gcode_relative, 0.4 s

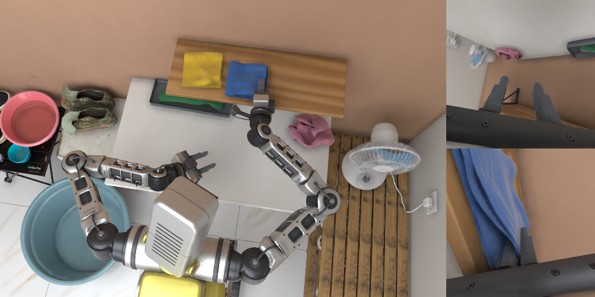R 632 -167 1143, 97 9 -23, 22 6 97, 3. L 389 -20 986, 58 -64 -50, 75 66 3, 40. Base. Camera -19 -168 2320, 32 7 -94, 16 -99 -2

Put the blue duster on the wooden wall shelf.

T1 G91 G1 X-0.6 Y0.1 Z0.7 A0.1 B-0.1 C-0.2 S13.1
